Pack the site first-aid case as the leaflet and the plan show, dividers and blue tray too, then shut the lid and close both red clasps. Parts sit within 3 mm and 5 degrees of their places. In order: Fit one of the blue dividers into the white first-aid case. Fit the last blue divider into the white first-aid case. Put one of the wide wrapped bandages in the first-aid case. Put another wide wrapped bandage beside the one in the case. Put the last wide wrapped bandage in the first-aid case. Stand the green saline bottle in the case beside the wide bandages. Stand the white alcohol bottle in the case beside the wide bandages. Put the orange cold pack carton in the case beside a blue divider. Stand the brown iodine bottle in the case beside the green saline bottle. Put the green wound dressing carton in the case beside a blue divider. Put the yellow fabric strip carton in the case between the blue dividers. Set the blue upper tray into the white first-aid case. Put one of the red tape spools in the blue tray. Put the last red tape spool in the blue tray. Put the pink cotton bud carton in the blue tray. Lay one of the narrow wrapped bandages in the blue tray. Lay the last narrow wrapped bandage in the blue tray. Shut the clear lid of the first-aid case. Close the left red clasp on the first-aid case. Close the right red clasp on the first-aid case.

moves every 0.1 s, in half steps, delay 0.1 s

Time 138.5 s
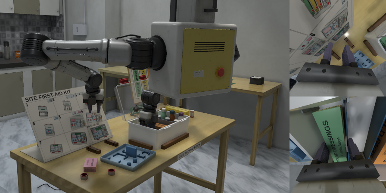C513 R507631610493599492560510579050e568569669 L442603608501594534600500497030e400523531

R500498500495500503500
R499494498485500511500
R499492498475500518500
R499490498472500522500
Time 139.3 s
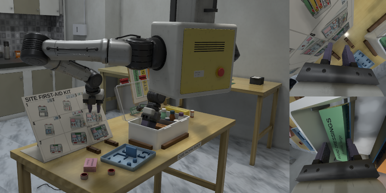C513 R507628610474591467555542572050e583570672 L442603608501594534600500497030e400523531

R499496498492500506500
hold
R500500500
hold
hold
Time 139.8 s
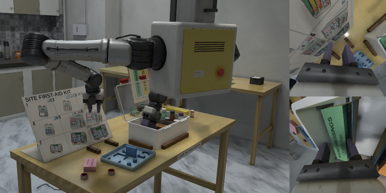C513 R507627609471588463553547570050e586571672 L442603608501594534600500497030e400523531

hold
R500494500
R501486502
R505474512500502498500
R510466525503502497500e508466518
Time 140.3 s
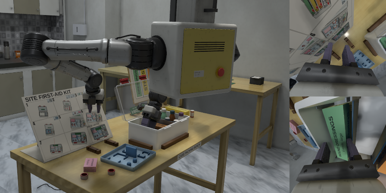C513 R507626610471588463554547570050e586570672 L442603608501594534600500497030e400523531

R518458546507500496500
R526458568510500492500
R536460587511502490500
R542462597513504489500
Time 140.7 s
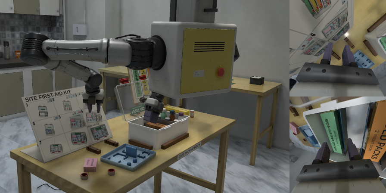C513 R511617620475591468556541572050e590562677 L442603608501594534600500497030e400523531

R545464602513504489500
R545466602514502487518
R544474604514502487500
R544482604513502489500e546452505
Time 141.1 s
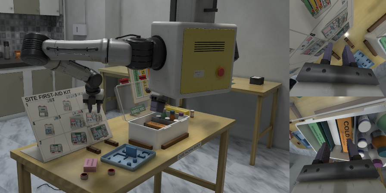C513 R520610641482596477561529574050e602550680 L442603608501594534600500497030e400523531

R546490604513502489500
R548496607513502489500
R548502607513502489500
R548504607515502489500
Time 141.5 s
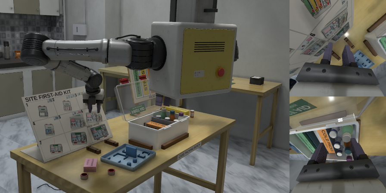C513 R530608663489598486564518575068e612542681 L442603608501594534600500497030e400523531

R548504605513502489500
R548506605513502489500e521480497
R546508606513502491500
R544514604510500492500
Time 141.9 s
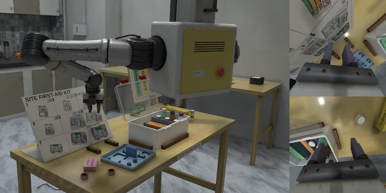C513 R540609685496600495565506575068e619538680 L442603608501594534600500497030e400523531

R545524602505502495500
R543530599505502497500
R543536599
R540538596
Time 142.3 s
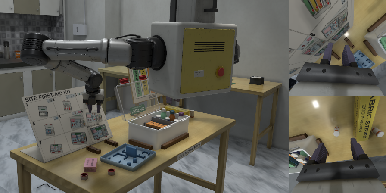C513 R549614706500600499566501575068e621538679 L442603608501594534600500497030e400523531

R536536587502502500500e483510504
R531530576
R523520557
R516516535
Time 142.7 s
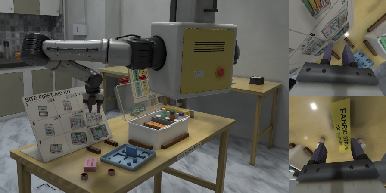C513 R557621724499600500567501574068e618541680 L442603608501594534600500497030e400523531

R506508516
hold
hold
hold
hold
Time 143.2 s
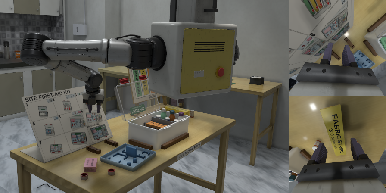C513 R558622727500600500567500574068e616542680 L442603608501594534600500497030e400523531

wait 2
R498508501500502500492
R496516501
R493530502500500500500
R493538502
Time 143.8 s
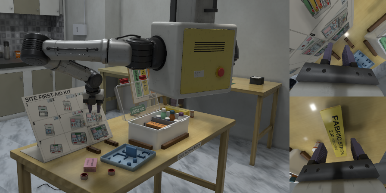C513 R558624727500600500567500574068e615543680 L442603608501594534600500497030e400523531

R496538501
R498532500
R500520502
R500512500
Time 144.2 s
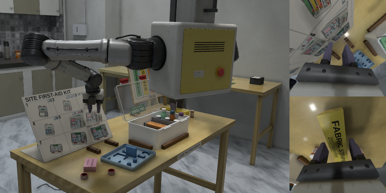C513 R557632727500600500567500574060e612547680 L442603608501594534600500497030e400523531

hold
hold
hold
R500500502500500500493
hold
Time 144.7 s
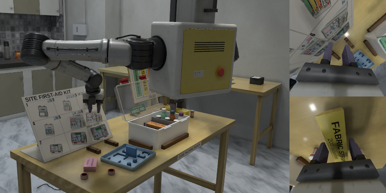C513 R557633727500600500567500574060e611548679 L442603608501594534600500497030e400523531

R500500500
hold
R500500500500500500493
R500500500
